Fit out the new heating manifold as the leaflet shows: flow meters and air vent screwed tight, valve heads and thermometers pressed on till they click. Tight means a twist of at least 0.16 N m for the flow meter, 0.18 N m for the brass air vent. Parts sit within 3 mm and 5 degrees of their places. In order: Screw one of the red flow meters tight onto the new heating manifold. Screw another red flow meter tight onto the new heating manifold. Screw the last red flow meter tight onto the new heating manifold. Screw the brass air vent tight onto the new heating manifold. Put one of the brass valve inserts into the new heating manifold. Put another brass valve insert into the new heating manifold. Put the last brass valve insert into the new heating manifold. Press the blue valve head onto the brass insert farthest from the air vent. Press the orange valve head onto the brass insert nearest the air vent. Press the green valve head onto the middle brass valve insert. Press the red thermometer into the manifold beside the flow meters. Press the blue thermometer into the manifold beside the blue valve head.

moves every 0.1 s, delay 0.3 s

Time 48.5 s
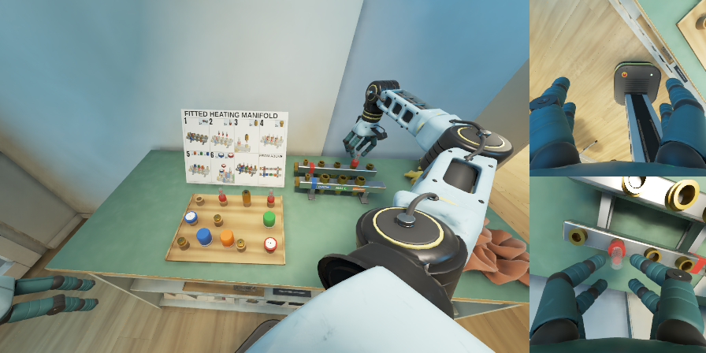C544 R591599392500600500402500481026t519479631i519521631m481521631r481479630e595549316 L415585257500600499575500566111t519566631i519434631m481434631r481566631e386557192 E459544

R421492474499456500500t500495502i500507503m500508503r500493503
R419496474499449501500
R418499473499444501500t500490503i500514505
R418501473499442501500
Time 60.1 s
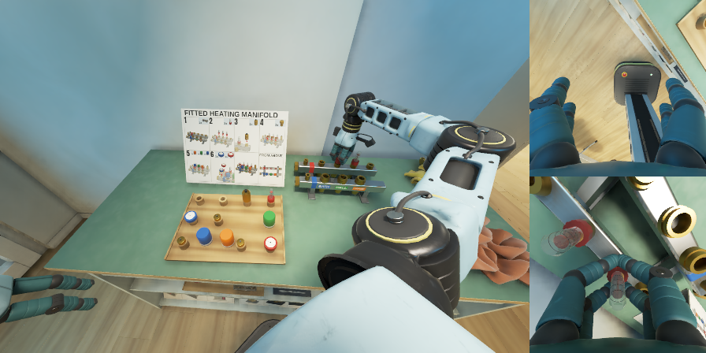C544 R577609390500600500422500437000t519495630i519505631m481505631r481495631e595548316 L415584257500600499575500566111t519566631i519434631m481434631r481566631e386557192 E459544

R500500499500573500500
R500500499500572500500
R500500498500562500500
R500500498500550500500t499523485i500464472m500464472r500536472
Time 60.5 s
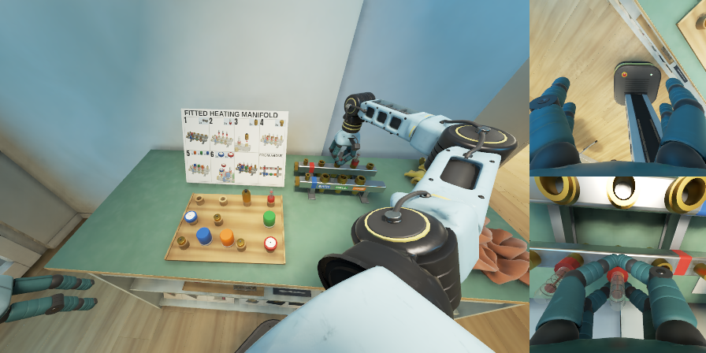C544 R577609390500600500401500511000t519495630i519505631m481505631r481495631e595548316 L415584257500600500575500566111t519566631i519434631m481434631r481566631e386557192 E459544

R500500499500532500500t499516490i500473481m500473481r500527481
Rt499502498i500493495m500493495r500507495
Rt500491501i500508500m500508500r500492500
Rt500491501i500510500m500509500r500490500
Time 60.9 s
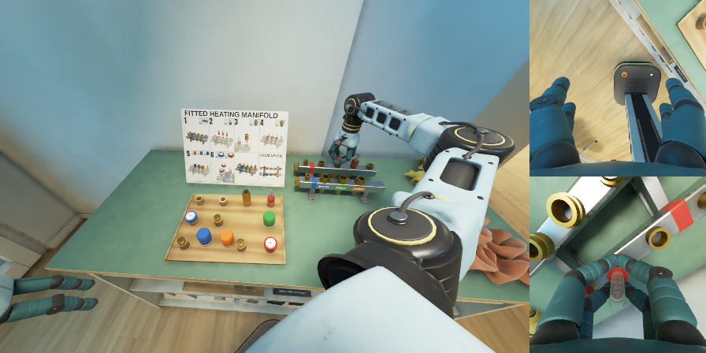C544 R577609390500600500427500569000t519495630i519505631m481505631r481495631e595549316 L415585257500600500575500566111t519566631i519434631m481434631r481566631e386557192 E459544

R500500498i500510501
Rt500496501i500509501m500506501r500492501
Ri500504501r500496501
Ri500501500m500501500r500499500
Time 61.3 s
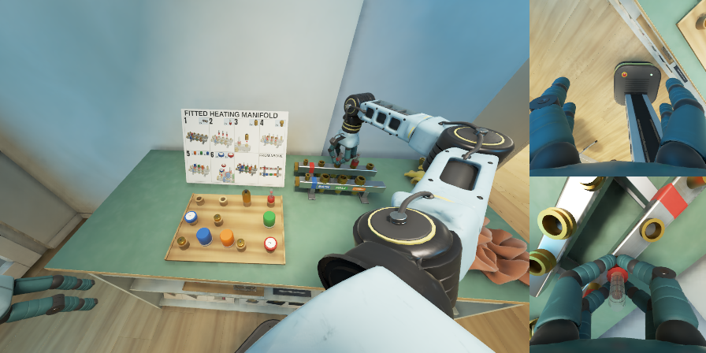C544 R577609390500600500443500582003t519489630i519508630m481510630r481492630e595549316 L415585257500600499575500566111t519566631i519434631m481434631r481566631e386557192 E459544

R500499499500496500500
R500499499500492500500i500499500
R500499499500489500500
R500499499501488500500
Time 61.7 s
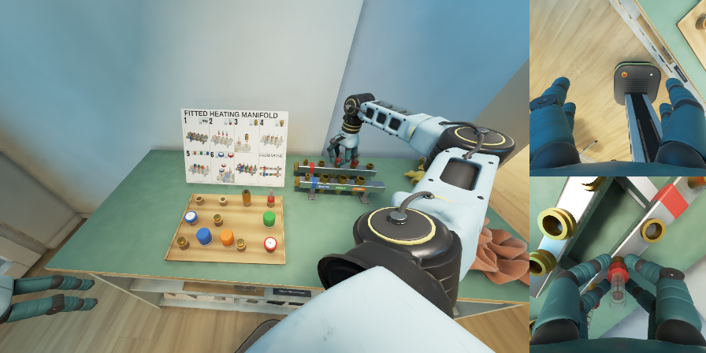C544 R577609390500600500443500582015t519485631i519516631m481515631r481485631e595549315 L415584257500600499575500566111t519566631i519434631m481434631r481566631e386557192 E459544

R500499499501488500500
R500499499500485500500
R500499499500469500500
R500499499500450500500
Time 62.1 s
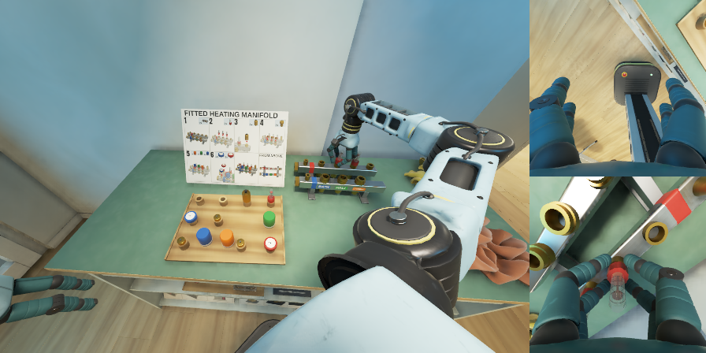C544 R577609390500600499437501578014t519485631i519515631m481515631r481485631e595549316 L415584257500600499575500566111t519566631i519434631m481434631r481566631e386557192 E459544

R500499498500435500500
R500499498500428500500
R499498498500426500500
R499499499500425500500
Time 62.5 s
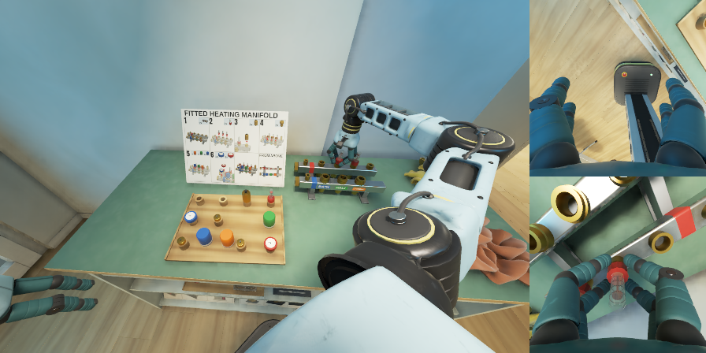C544 R577610390500600500421500561014t519485631i519515631m481515631r481485631e595549316 L415584257500600499575500566111t519566631i519434631m481434631r481566631e386557192 E459544

R500499499500425500500
R500499499500425500500e500504502
R500499499500425500500
R500498499500425500500
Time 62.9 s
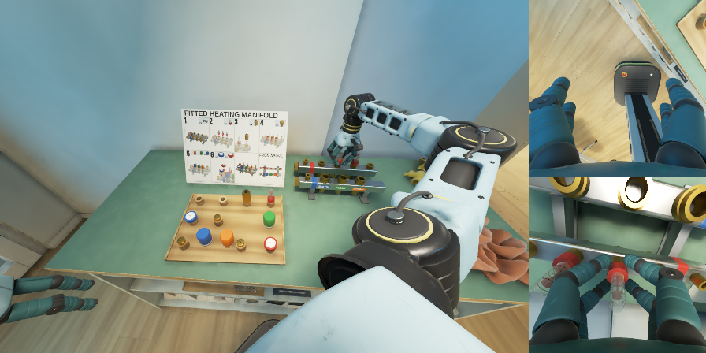C544 R577609390500600500402500479014t519485631i519515631m481515631r481485631e595548315 L415584257500600499575500566111t519566631i519434631m481434631r481566631e386557192 E459544

R500499499500425500500
R500499498500424500500
R500499498500424500500
R500499498500424500500
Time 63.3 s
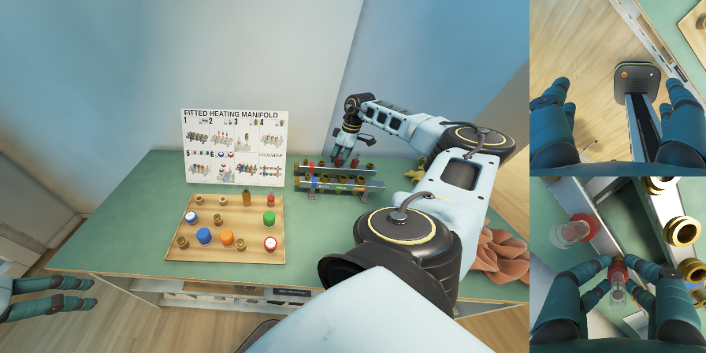C544 R577609390500600500449500414014t519485631i519515631m481515631r481485631e595549315 L415584257500600499575500566111t519566631i519434631m481434631r481566631e386557192 E459544

R500499499500425500500
R500498499500425500500
R500499499500425500500
R500499499500425500500
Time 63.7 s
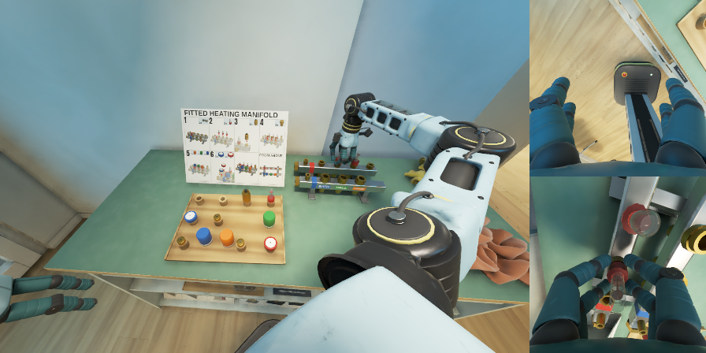C544 R577609390500600500529500404014t519485631i519515631m481515631r481485631e595549315 L415584257500600499575500566111t519566631i519434631m481434631r481566631e386557192 E459544

R500499498500425500500
R500498499500425500500
R500498499500425501500
R500499499500425501500
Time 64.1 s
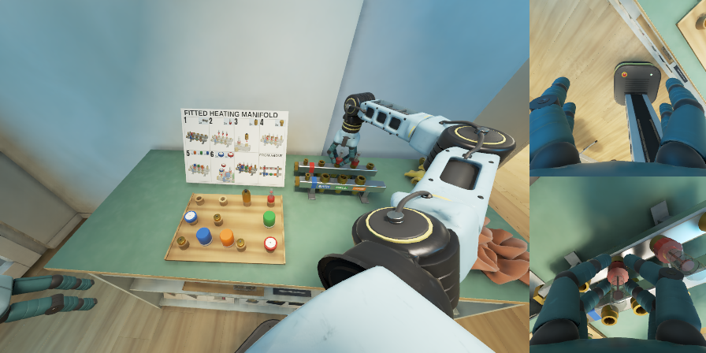C544 R577609390500600500590499456014t519485631i519515631m481515631r481485631e595548316 L415584257500600499575500566111t519566631i519434631m481434631r481566631e386557192 E459544

R500499498500424500500
R500499498500424500500
R500499499500424500500e500505501 Le501500501
R500499499499427500500t500505500i500495500m500496500r500504500
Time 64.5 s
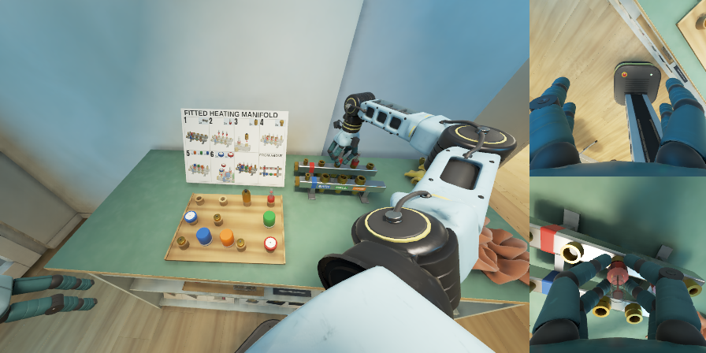C544 R577609390500600500594500535014t519485631i519515631m481515631r481485631e595548315 L415584257500600499575500566111t519566631i519434631m481434631r481566631e386557192 E459544

R499499499500436500500
R500499499500449500500t500505500i500495500m500496500
R500499498500467500500t500506500i500495500m500496500r500504500
Rt500505500i500495500m500496500r500504500
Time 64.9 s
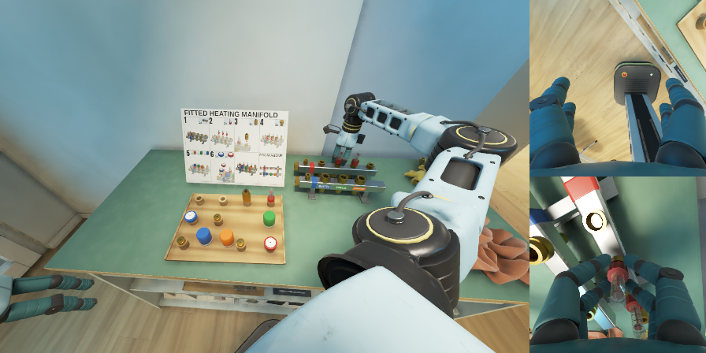C544 R577609390500600500538500593013t519486631i519514631m481514631r481486631e595549315 L415584257500600499575500566111t519566631i519434631m481434631r481566631e386556192 E459544

Rt500505500i500495500m500496500
R500499499i500500499m500501500r500504500
Rt500506497i500492496m500493497r500507497
Rt500515491i500477487m500478488r500521488
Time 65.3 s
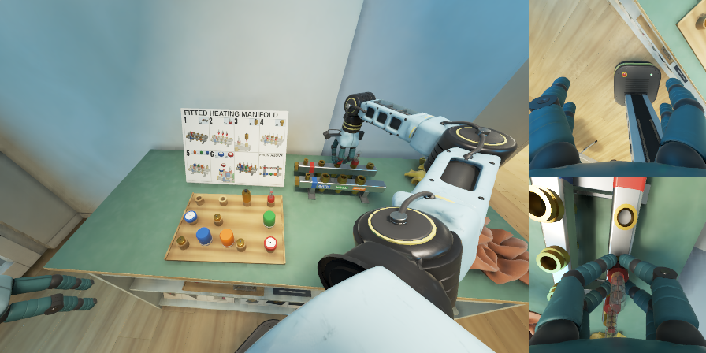C544 R577609390500600500493500600000t519492632i519509631m481510631r481490631e596549315 L415584257500600499575500566111t519566631i519434631m481434631r481566631e386556192 E459544

R500499499500502500500t500523485i500465476m500466477r500532477
R500499499500512500500t499523485i500466475m500468477r500531477
R500498498500525500500t499517490i500473483m500476485r500523485
R500498498500543500500r500523486
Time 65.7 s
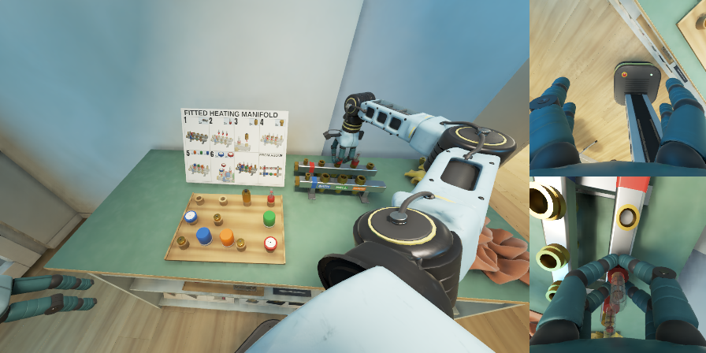C544 R577609390500600500492500600000t519495631i519507631m481507630r481494630e595549315 L415584257500600499575500566111t519566631i519434631m481434631r481566631e386556192 E459544

R500498498500558500500
R500498498501568500500t499518489i500471481m500475483r500525484
R500498499501573500500t499520487i500468478m500472480r500528481
R500498499501575500500t499522486i500466475m500469477r500531478
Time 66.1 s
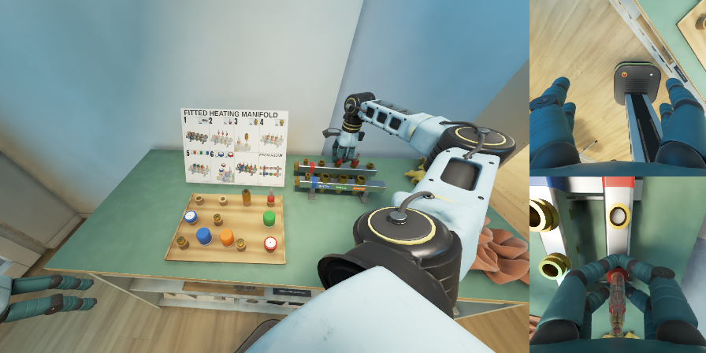C544 R577609390500600500513500599000t519496630i519506630m481505629r481495629e595549315 L415584257500600499575500566111t519566631i519434631m481434631r481566631e386556192 E459544

R500498499500575500500t500524484i500464473m500468475r500532476
R499498499500575500500
R499498499500575500500
R499498499501575499500
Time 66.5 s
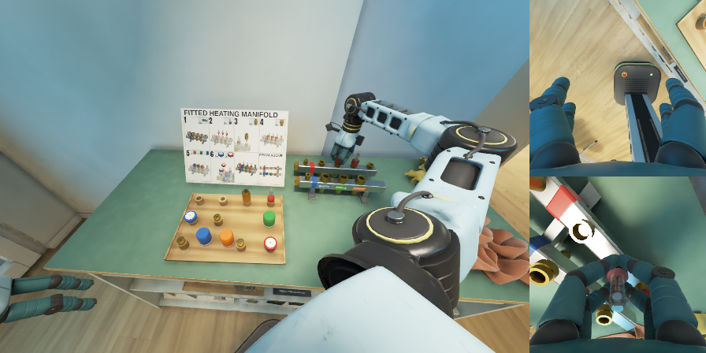C544 R577609390500600500571500570000t519496630i519506630m481505629r481495629e595548315 L415584257500600499575500566111t519566631i519434631m481434631r481566631e386556192 E459544

R500498499500576499500
R500498499500576499500e501503501
R500498499500576500500
R500498499501575500500
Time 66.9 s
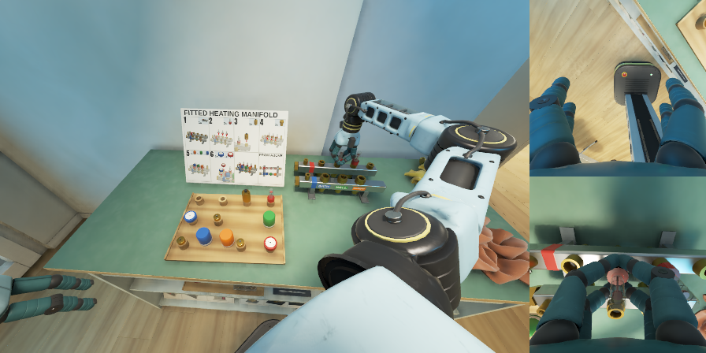C544 R577609390500600500600500496000t519497630i519506630m481505629r481495629e595548315 L415584257500600499575500566111t519566631i519434631m481434631r481566631e386556192 E459544

R500499499501575500500
R500498499501575499500
R500498499500576500500
R500498499500576500500
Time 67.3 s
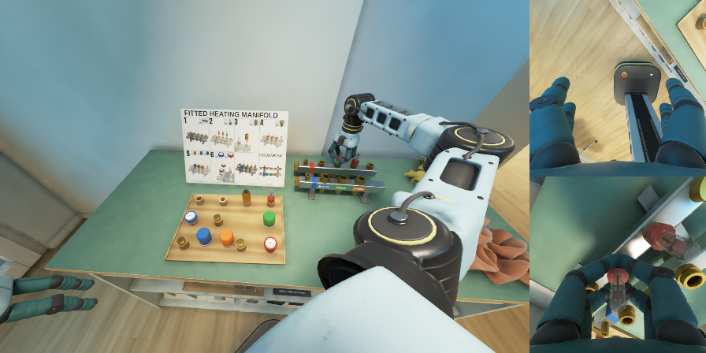C544 R577609390500600500557500417000t519497630i519506630m481505629r481495629e595549315 L415584257500600499575500566111t519566631i519434631m481434631r481566631e386557192 E459544

R500498499500576500500
R500498499500575500500
R500498499500575500500
R500499499500575500500
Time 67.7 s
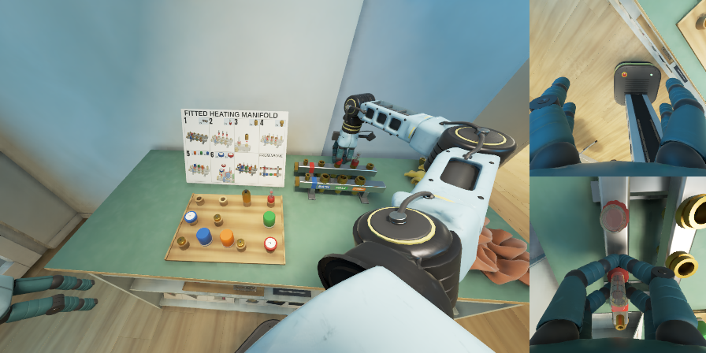C544 R577610390500600500478500402000t519497630i519506630m481505629r481495629e595549315 L415584257500600499575500566111t519566631i519434631m481434631r481566631e386557192 E459544

R500499499500576500500e500503501
R500498498500576500500
R500498498500575500500
R500498498500575500500
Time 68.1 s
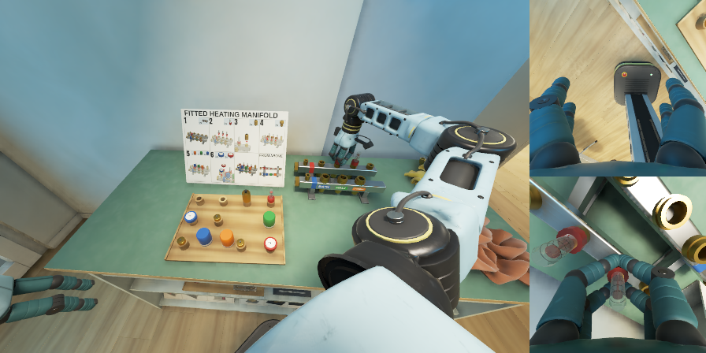C544 R577610390500600500414500450000t520497630i519506630m481505629r481495629e595548315 L415584257500600499575500566111t519566631i519434631m481434631r481566631e386557192 E459544

R500498498500573499500
R500498498500564499500
R500498499500551500500t499523485i500465474m500468476
R500498498501533500500t499516490i500473482m500476484r500523485
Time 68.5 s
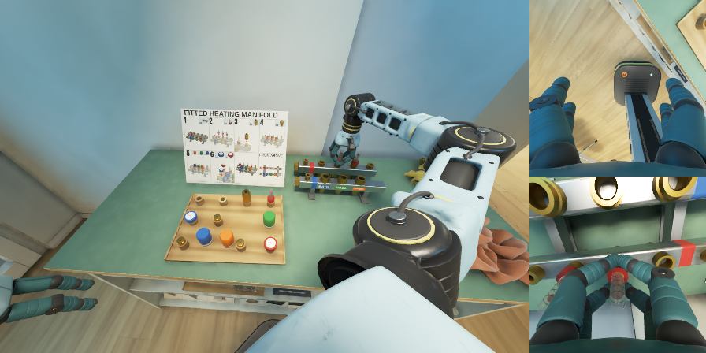C544 R577609390500600500404500529000t520497630i519506630m481505629r481495629e595549315 L415584257500600499575500566111t519566631i519434631m481434631r481566631e386557192 E459544

Rt499501498i500492495m500494496r500505497
Rt499490501i500507500m500508501r500492502
R500498498500502500500t499489501i500509501m500509502r500490502
hold
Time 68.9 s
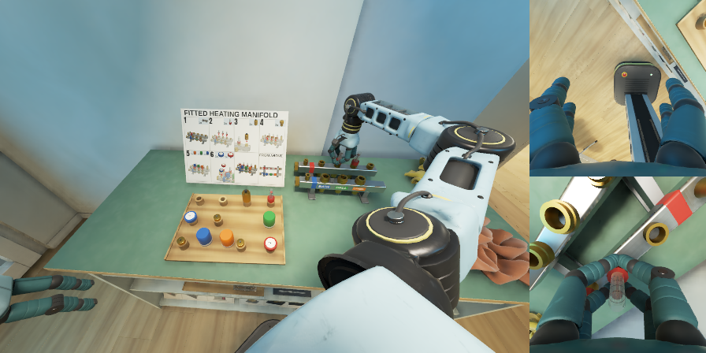C544 R577609390500600499438500579000t519496630i519506630m481505629r481495629e595549315 L415584257500600499575500566111t519566631i519434631m481434631r481566631e386557191 E459544

Ri500507501m500506501r500492501
Ri500503500r500497500
Ri500501500r500499500
R500500499500496500500
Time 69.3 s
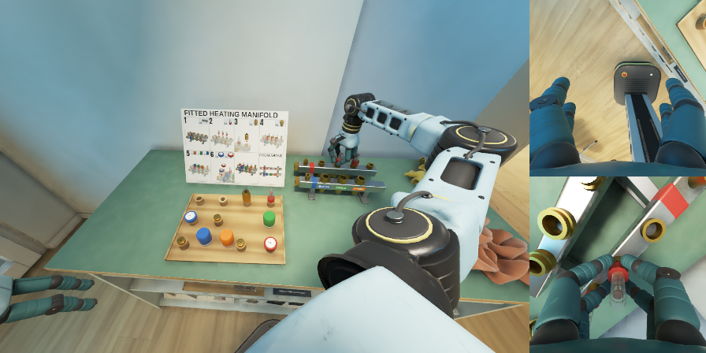C544 R577609389500600500443500582010t518486631i519513631m481512631r481488631e595548315 L415584257500600500575500566111t519566631i519434631m481434631r481566631e386557192 E459544

R500499499500493500500
R500499499500489500500
R500499499500488500500
R500499499500488500500
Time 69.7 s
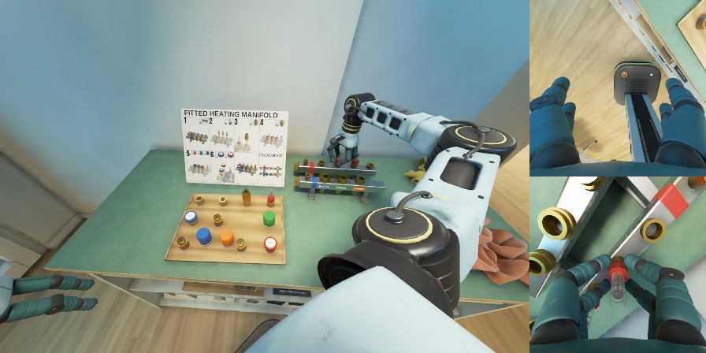C544 R577609390500600500443500582015t518485631i519515631m481515631r481485631e595548315 L415584257500600499575500566111t519566631i519434631m481434631r481566631e386557192 E459544

R500499499500485500500
R500499499500469500500
R500499499500450500500
R499499498500435500500
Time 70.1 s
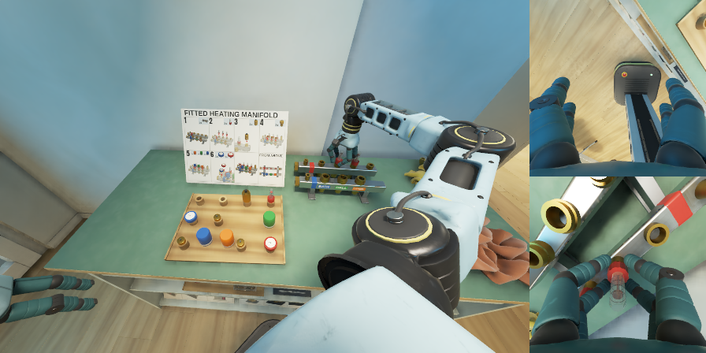C544 R577609390500600500433500574014t518485631i519515631m481515631r481485631e595548316 L415584257500600499575500566111t519566631i519434631m481434631r481566631e386557192 E459544

R500499498500428500500
R500499498500426500500e501503501
R500499499500425500500
R499499499500425500500
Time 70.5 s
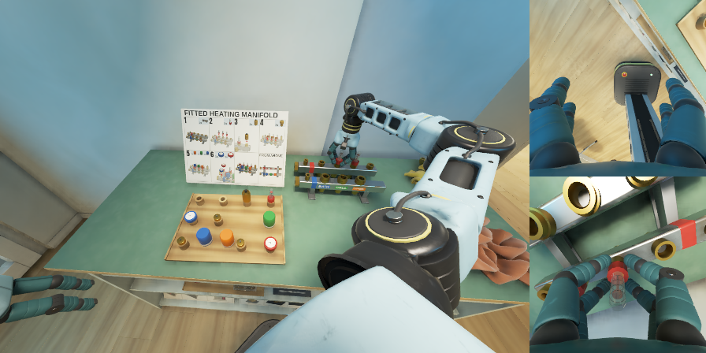C544 R577609390500600500412500547014t518485631i519515631m481515631r481485631e595548316 L415584257500600499575500566111t519566631i519434631m481434631r481566631e386557192 E459544

R500499499500425500500
R500499499500425500500
R500499499500425500500
R500499499500424500500
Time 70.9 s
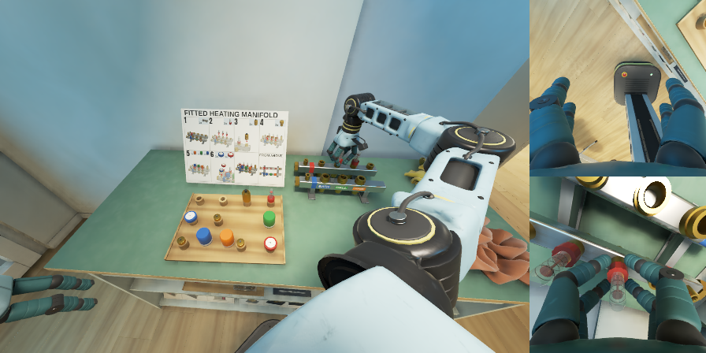C544 R577609390500600500409500459014t518485631i519515631m481515631r481485631e595549315 L415584257500600499575500566111t519566631i519434631m481434631r481566631e386557192 E459544

R500499498500424500500
R500498498500424500500
R500498498500425500500
R500499499500425500500
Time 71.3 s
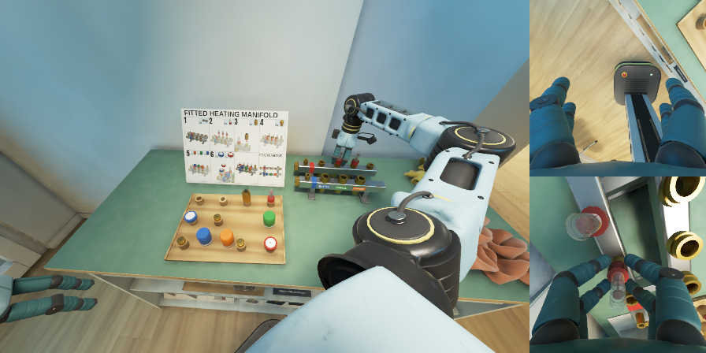C544 R577609390500600500467500405014t518485631i519515631m481515631r481485631e595549315 L415584257500600499575500566111t519566631i519434631m481434631r481566631e386557192 E459544

R500499499500425500500
R500499499500425500500
R500499499500425500500
R500499499500425500500e500504501 Le501500501
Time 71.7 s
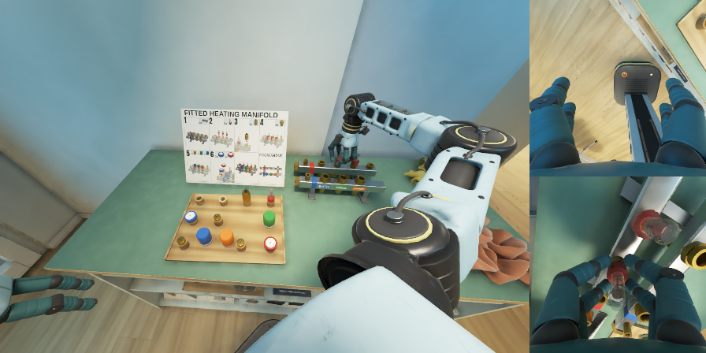C544 R577609390500600500547500412014t518485631i519515631m481515631r481485631e595548315 L415584257500600499575500566111t519566631i519434631m481434631r481566631e386557192 E459544

R500499499500425500500
R500499499500424500500
R500499498500424500500
R500499498499425500500
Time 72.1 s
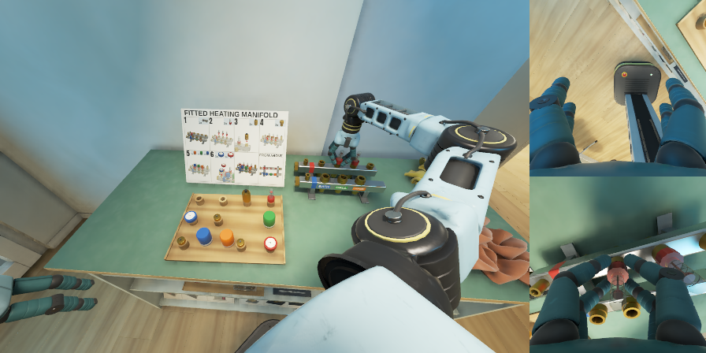C544 R577609390500600500594500465014t518485631i519515631m481515631r481485631e595548315 L415584257500600499575500566111t519566631i519434631m481434631r481566631e386557192 E459544

R500499498499425500500
R500499499499425500500
R500499499500426500500t500504500i500495500m500495500r500504500
R500499499500436501500
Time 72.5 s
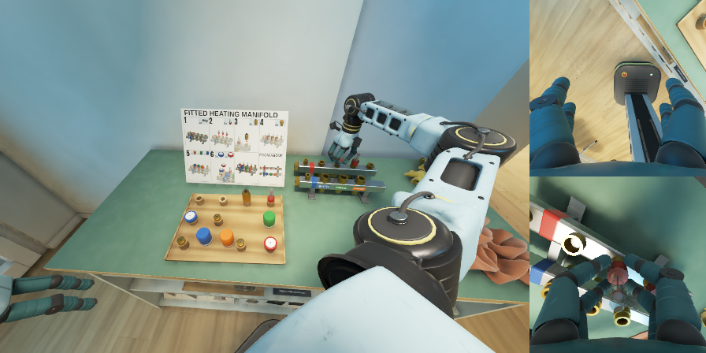C544 R577609390500600500584500554014t518485631i519515631m481515631r481485631e596549315 L415584257500600499575500566111t519566631i519434631m481434631r481566631e386556192 E459544

R500499499500449501500t500504500i500495500r500504500
R500499499500468500500t500505500i500495500m500495500r500505500
R500499499500483500500i500495500m500495500
Rt500505500i500495500r500504500
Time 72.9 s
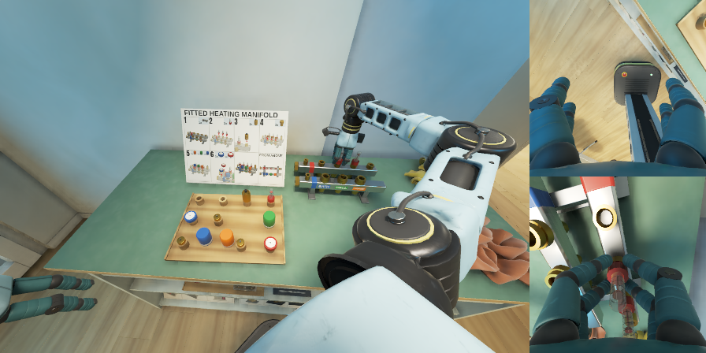C544 R577609390500600500521500598009t518487631i519512631m481513631r481487631e595549315 L415584257500600499575500566111t519566631i519434631m481434631r481566631e386556192 E459544

Rt500505500i500495500m500495500r500505500
Rt500503500i500498500m500498500r500503500
Rt500511495i500483492m500484492r500516493
R500499499500502500500t500521488i500469480m500470481r500530481
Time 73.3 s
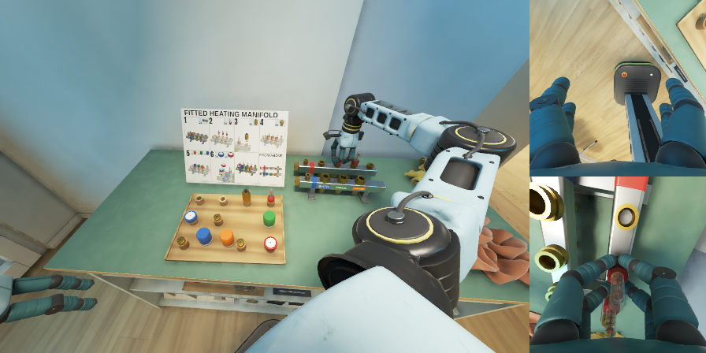C544 R577609390500600500492500600001t518491631i519508631m481508631r481491631e595549315 L415584257500600499575500566111t519566631i519434631m481434631r481566631e386556192 E459544

R500499499500511500500t500527482i500461469m500462470r500537471
R500498498500524500500t500521487i500468478m500469479r500530479
R500498498500543500500t500518490i500472482m500473483r500527483
R500498498500558500500
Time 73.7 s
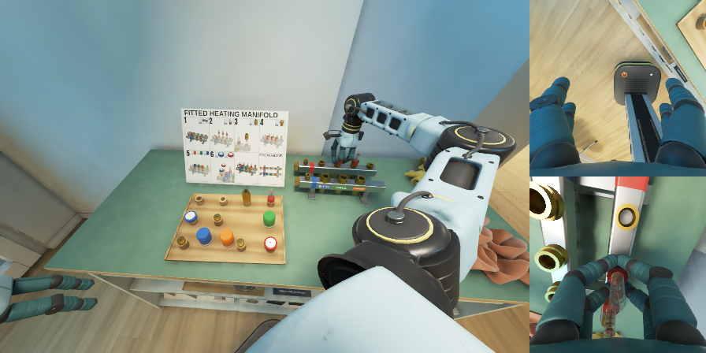C544 R577609390500600500493500600000t519495631i519505631m481505631r481494631e595549315 L415584257500600499575500566111t519566631i519434631m481434631r481566631e386556192 E459544

R500498498501569500500t499519489i500470480m500471481r500528481
R500499498501573499500t499521487i500467476m500468477r500531477
R500499498501575499500t499523485i500465472m500465473r500534474
R500498498500575500500t500524484i500463471m500464472r500535472
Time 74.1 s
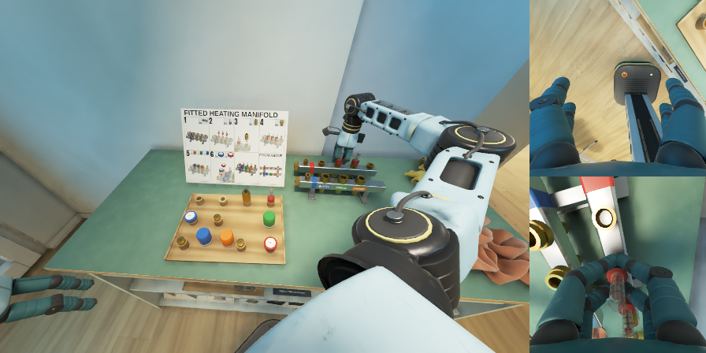C544 R577609390500600499538501592000t519495630i519505631m481505631r481495631e595548315 L415584257500600499575500566111t519566631i519434631m481434631r481566631e386556192 E459544

R499498499500575500500
R500498499501575500500
R499498499501576500500
R499498499501576500500
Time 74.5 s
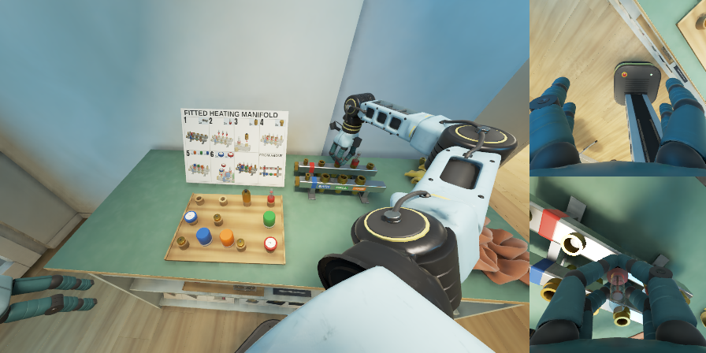C544 R577609389500600500593500536000t519495630i519505631m481505631r481495630e595548315 L415584257500600499575500566111t519566631i519434631m481434631r481566631e386556192 E459544

R499499499500576500500
R500499499500575500500
R500498499500575499500e500504501
R500498499500575499500
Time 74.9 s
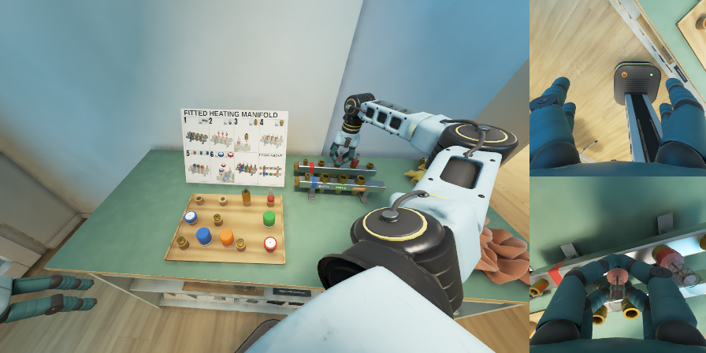C544 R577609390500600500594500465000t519496630i519505631m481505631r481495630e595548315 L415584257500600499575500566111t519566631i519434631m481434631r481566631e386556192 E459544

R500498499500575499500
R500499499501576500500
R500499499501576500500
R500498499501576500500
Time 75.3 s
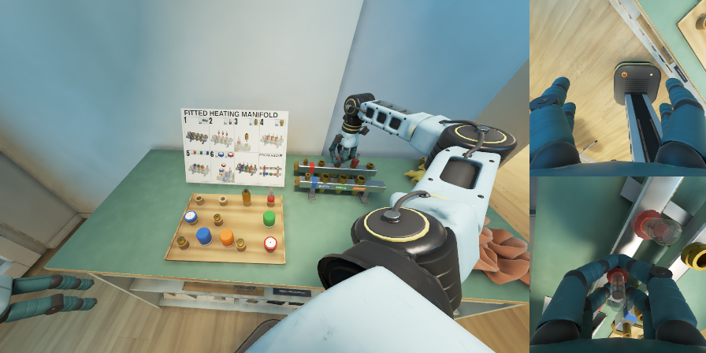C544 R577609390500600500529500404000t519496630i519505631m481505631r481495630e595548315 L415584257500600499575500566111t519566631i519434631m481434631r481566631e386556192 E459544

R500498499500575500500
R500498499500575500500
R500499499500575500500
R500499499500576500500
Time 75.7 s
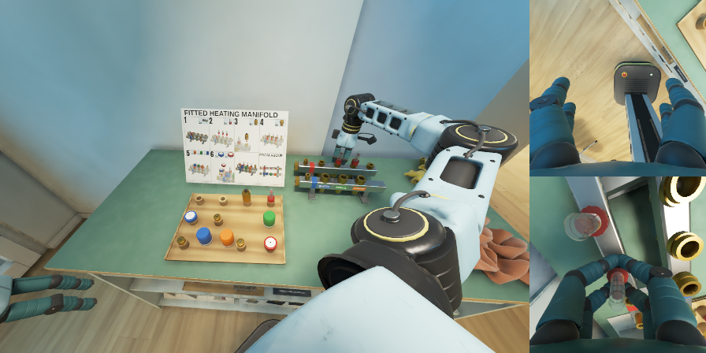C544 R577609390500600500449500414000t519496630i519505631m481505631r481495630e595548315 L415584257500600499575500566111t519566631i519434631m481434631r481566631e386556192 E459544

R500498499500576500500
R500498499500576500500
R500498499500575500500
R500499498500573500500e501503500
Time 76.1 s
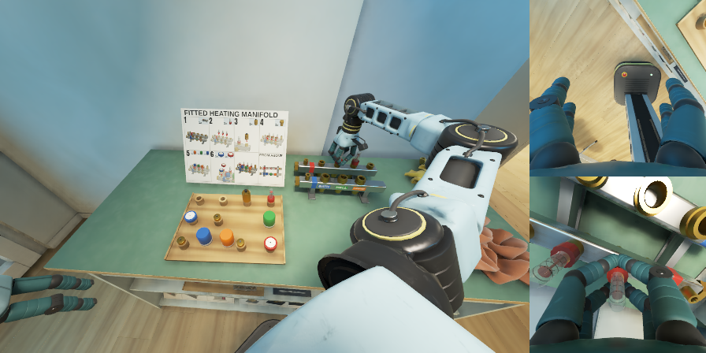C544 R577610390500600500405500468000t519496630i519505631m481505631r481495630e595547315 L415584257500600499575500566111t519566631i519434631m481434631r481566631e386556192 E459544

R500499498500564500500
R500499498500551500500i500464471m500465472r500535473
R500498498500533500500t499516490i500473481m500473482r500526482
Rt499502498i500492494m500493495r500507495
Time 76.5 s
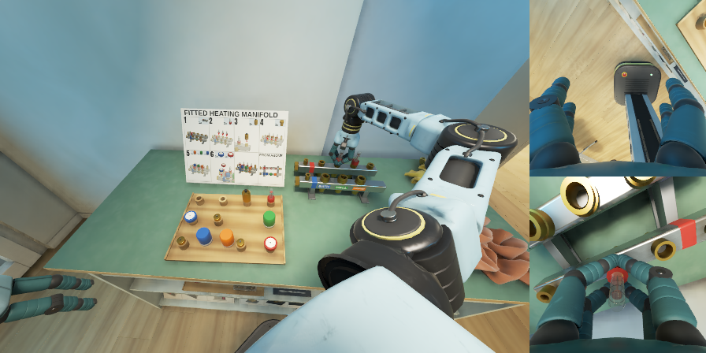C544 R577610390500600500417500556000t519496630i519505631m481505631r481495630e595547315 L415584257500600499575500566111t519566631i519434631m481434631r481566631e386556192 E459544

Rt499491501i500508500m500508500r500492500
Rt499490501i500510500m500510500r500490500
R500498498i500509501r500491501
Ri500508501m500507501r500492501
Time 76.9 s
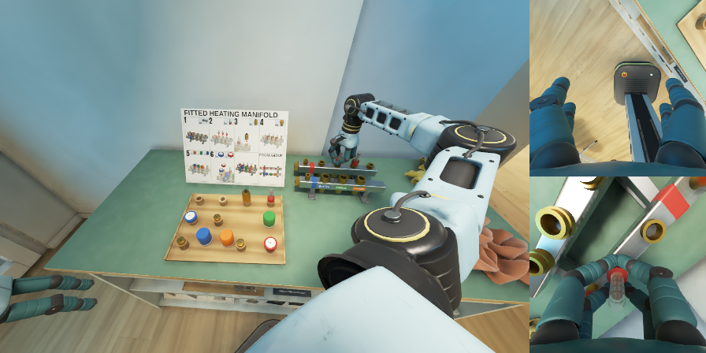C544 R577610390500600500442500581000t519495630i519505631m481505631r481495630e595548315 L415584257500600499575500566111t519566631i519434631m481434631r481566631e386556191 E459544

Ri500503501m500503501r500497501
Ri500501500m500501500
R500499499500497499500r500501500
R500499499500493499500r500501500
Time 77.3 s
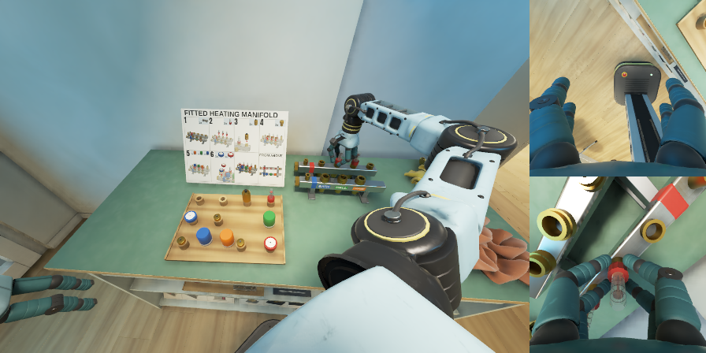C544 R577609390500600500443500582014t518485631i519515631m481515631r481485631e595548316 L415584257500600500575500566111t519566631i519434631m481434631r481566631e386556192 E459544

R500499499500490500500
R500499499500489500500
R500499499500488500500
R500499498500485500500
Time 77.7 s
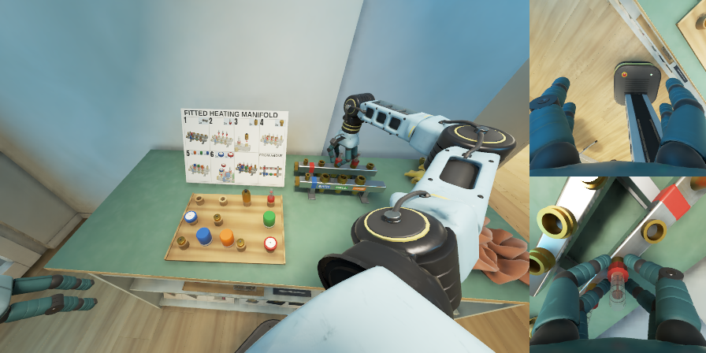C544 R577610390500600500441501581014t518485631i519515631m481515631r481485631e595548316 L415584257500600499575500566111t519566631i519434631m481434631r481566631e386556192 E459544

R500499498500470500500
R500499498500453500500
R500499499500440500500
R500499499500433501500
